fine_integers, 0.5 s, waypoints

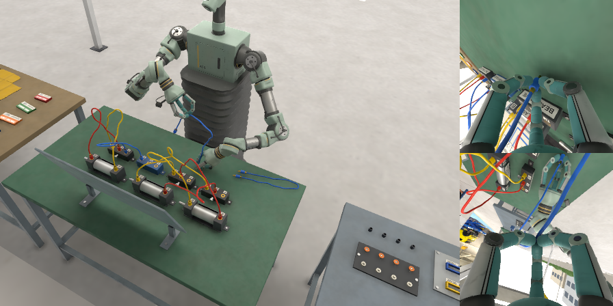R 451 91 328, 6 70 -71, -100 9 0, 3, tips 0 -10 133, 8 6 133, -6 5 132. L 458 139 31, 17 -64 -75, -31 69 -66, 13, tips 0 13 146, 14 -7 147, -13 -7 146. Base. Camera 1383 710 1234, -64 -28 -71, -45 89 6
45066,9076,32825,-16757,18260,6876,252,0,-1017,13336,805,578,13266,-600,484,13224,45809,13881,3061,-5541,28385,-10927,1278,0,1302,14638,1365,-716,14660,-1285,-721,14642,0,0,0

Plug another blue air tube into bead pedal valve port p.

45060,9064,32840,-16756,18258,6875,0,0,-481,13002,314,172,12908,-246,126,12889,45813,13862,3059,-5540,28383,-10931,2181,0,-1061,13032,-1985,1064,11919,2064,1140,11916,6,6,0
